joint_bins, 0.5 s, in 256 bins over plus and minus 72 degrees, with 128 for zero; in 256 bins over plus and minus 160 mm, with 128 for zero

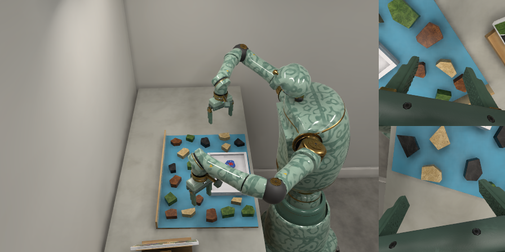R joints 128 42 -103 117 -103 104 -82, 434 -161 164, 0 0 -100, 85 53 0, 110. L joints 117 56 -98 89 139 -118 23, 534 353 145, -1 0 -100, 76 65 -1, 70. Torso joints 257. Base. Camera 518 1443 1379, 4 -78 -62, -100 -2 -4

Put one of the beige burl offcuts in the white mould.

119 151 120 130 114 124 169 255 100 113 142 106 104 143 63 162 128 128 128 128
